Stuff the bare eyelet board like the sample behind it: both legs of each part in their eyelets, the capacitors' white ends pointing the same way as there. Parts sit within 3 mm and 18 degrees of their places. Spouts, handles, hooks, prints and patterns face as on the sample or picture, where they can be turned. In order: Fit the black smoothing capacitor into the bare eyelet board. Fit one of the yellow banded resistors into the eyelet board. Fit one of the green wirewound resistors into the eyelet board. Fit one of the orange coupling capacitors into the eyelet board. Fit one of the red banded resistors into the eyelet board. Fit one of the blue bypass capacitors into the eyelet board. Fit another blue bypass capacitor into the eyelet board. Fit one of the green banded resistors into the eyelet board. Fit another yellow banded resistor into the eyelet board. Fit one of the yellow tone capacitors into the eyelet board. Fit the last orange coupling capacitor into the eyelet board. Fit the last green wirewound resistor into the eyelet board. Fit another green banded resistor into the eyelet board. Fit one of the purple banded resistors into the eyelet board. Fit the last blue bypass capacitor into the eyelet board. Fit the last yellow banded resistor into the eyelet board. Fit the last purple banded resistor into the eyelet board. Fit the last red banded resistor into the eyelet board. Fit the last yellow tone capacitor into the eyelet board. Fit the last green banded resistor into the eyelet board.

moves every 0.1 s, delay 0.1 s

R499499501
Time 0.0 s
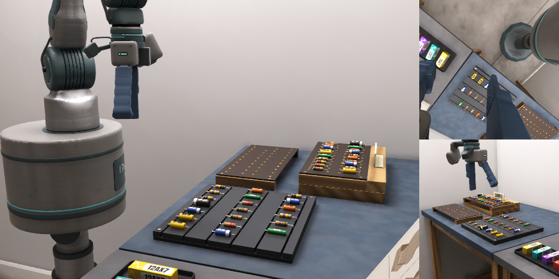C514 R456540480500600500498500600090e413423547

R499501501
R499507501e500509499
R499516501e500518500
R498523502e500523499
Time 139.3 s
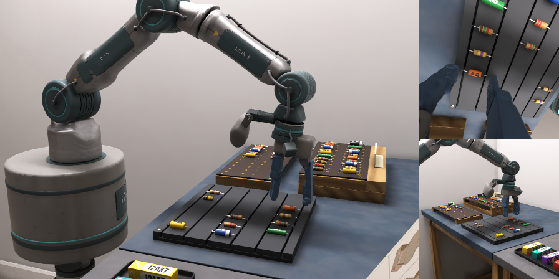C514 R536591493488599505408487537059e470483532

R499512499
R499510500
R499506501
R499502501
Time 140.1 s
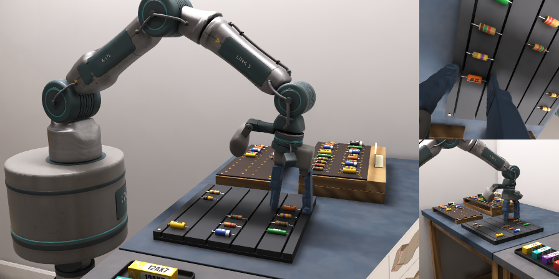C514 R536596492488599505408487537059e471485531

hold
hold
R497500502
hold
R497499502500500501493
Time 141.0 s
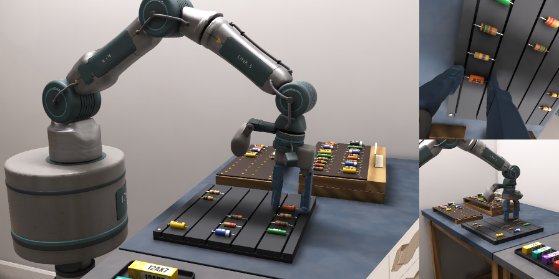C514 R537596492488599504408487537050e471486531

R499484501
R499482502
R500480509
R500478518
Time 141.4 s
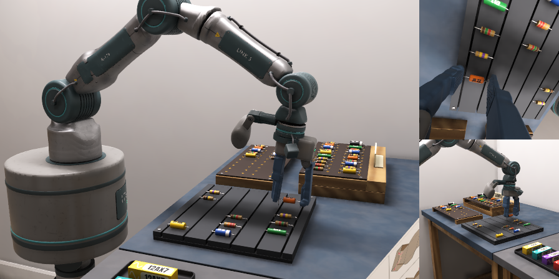C514 R537591492488599504408487537050e470483532

R500479532
R500483543
R501487551
R501490553
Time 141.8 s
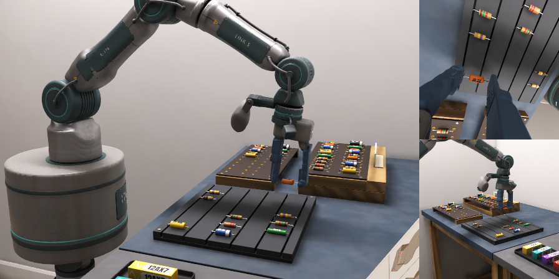C514 R538582507488599504408487537050e467474542

R501492553
R501494553
R501496553
R502498554501500499500
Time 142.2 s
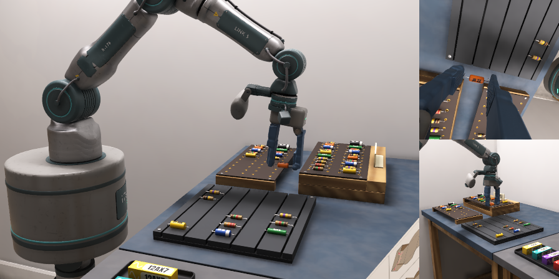C514 R538580527488599504408487537050e466470550

R501499554
R501500553
R501502553
R501504553
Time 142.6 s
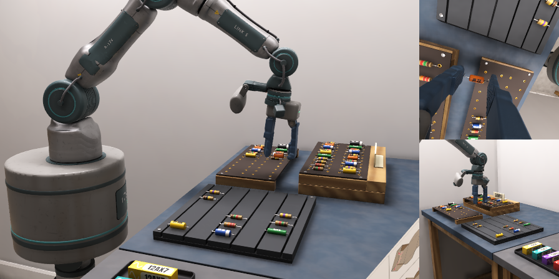C514 R540580552488599504408488537050e465467563

R501506553
R501508551
R501512546
R501514538
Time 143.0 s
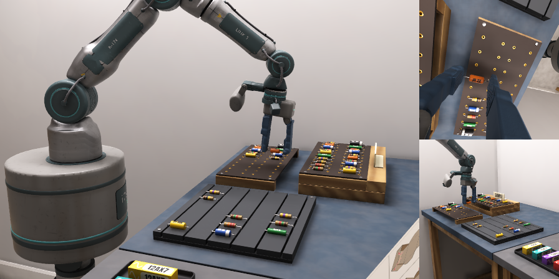C514 R540583571488599504408488537050e467468571

R500514525
R499512513
R499507505
hold
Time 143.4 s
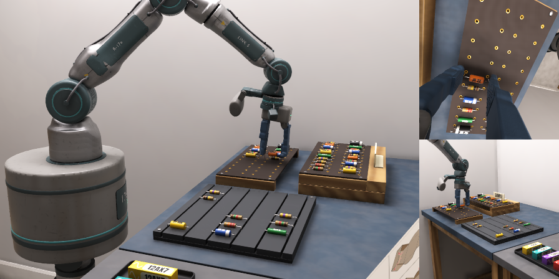C514 R541590584488599504408487537050e470471576

hold
R499499499
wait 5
R499499499
hold
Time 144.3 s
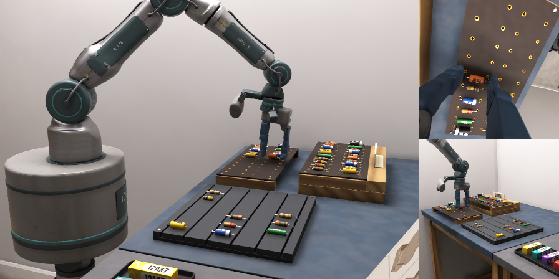C514 R541590583488599505408488537050e470471576

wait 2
R499499500
R499502499
R499504499
R499504499
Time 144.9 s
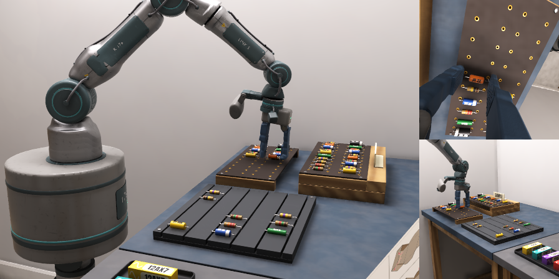C514 R541591583488599505408487537050e470472576

R500504500
R499504500
R499503500
R499502500
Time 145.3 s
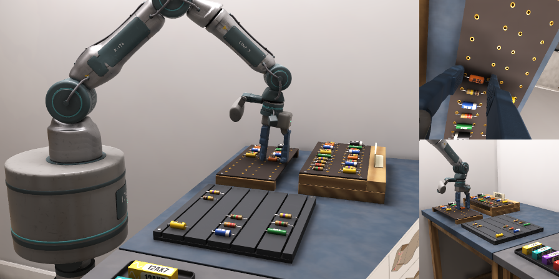C514 R541593583488599505408488537050e471472576

hold
hold
R499499500
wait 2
R499499500500501500510
R499499500500501500506
hold
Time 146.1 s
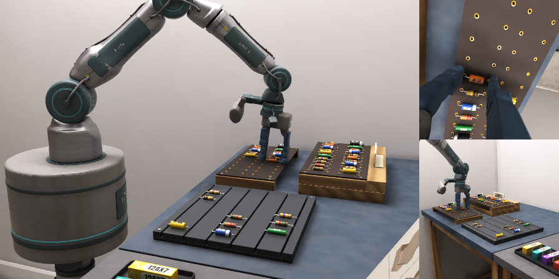C514 R541594583488599505408488537050e471473576

hold
R499494499
R499486498
R498480489
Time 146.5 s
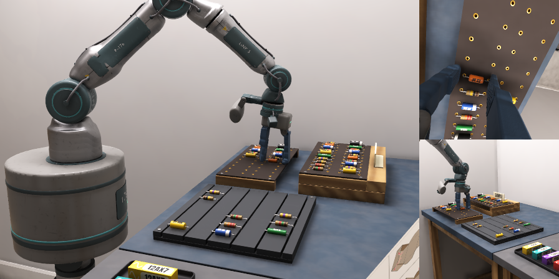C514 R541593583488599505408487538056e471472576

R495478475
R493481461500500500505
R492485452
R492489448
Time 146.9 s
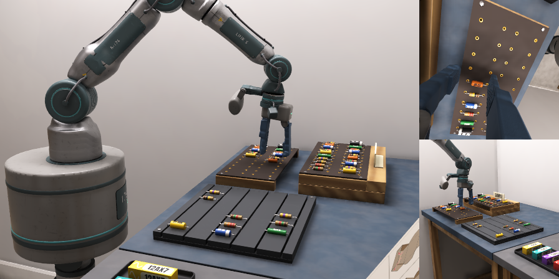C514 R539584571489599505408488538056e466467569

R491491447
R491493447
R492494447
R492496447499499500500
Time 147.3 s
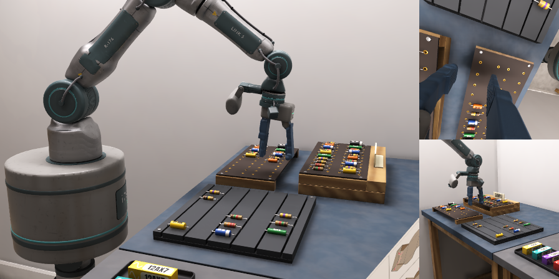C514 R536581548489599505408487538061e463466559

R491497447
R491497448
R492498448
R492499448
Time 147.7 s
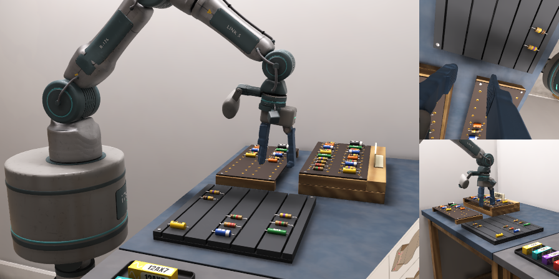C514 R533580526489599505408487537061e462468548

R491500447
R491500448
R492501448
R492502448
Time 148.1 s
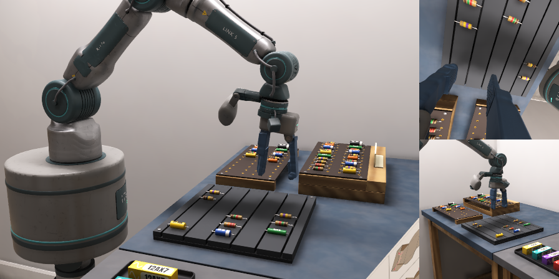C514 R530581503488599505408487537061e462472537

R491503448
R492505448
R492507449
R492509452
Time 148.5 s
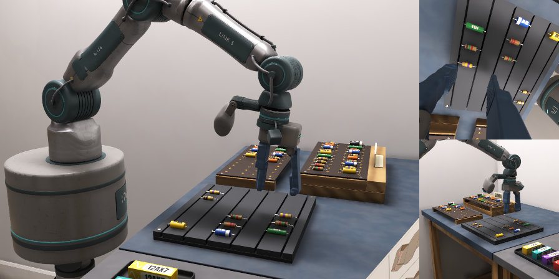C514 R526583480488599505408487537061e463480525

R492511457
R494512468500500500500
R496512480
R498509491499500500500
